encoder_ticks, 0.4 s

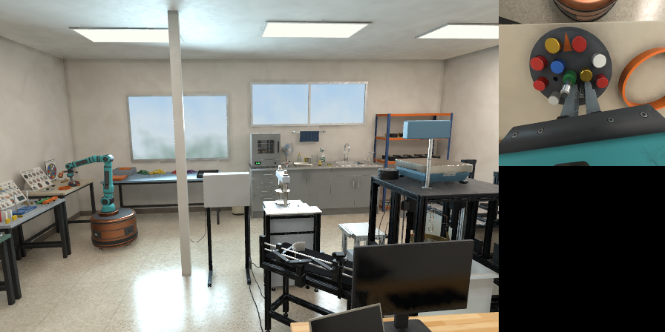R joints 21 -10 115 0 75 -18, 511 -173 62, 0 0 -100, 5 100 0, 13. Base. Camera -508 4426 897, -33 -93 -16, -94 33 -1
2287,1931,3357,2048,2901,1842,13,0,0,2048

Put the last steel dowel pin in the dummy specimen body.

2297,1934,3302,2048,2953,1824,13,0,0,2048
